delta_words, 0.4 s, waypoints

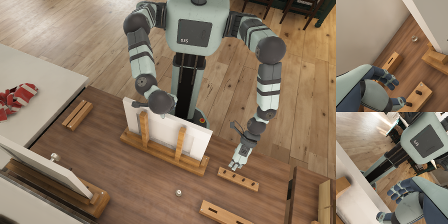R 15 669 481, -1 100 0, 34 0 94, 37, tips 12 15 104, 18 64 106, 4 64 105, -10 64 102. L 318 882 366, 0 100 0, 45 0 89, 24, tips 13 -20 105, 20 -56 105, 5 -57 105, -8 -34 56. Base. Camera 1007, 3 81 58, 100 -4 0

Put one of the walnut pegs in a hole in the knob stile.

R right 0 tipaway 0 open 1t500499500i500500500m500500500r500500500 L left 12 down 64 near 6 ccw 3 close 5t500498500i500501500m500501501r500500499 B500500500
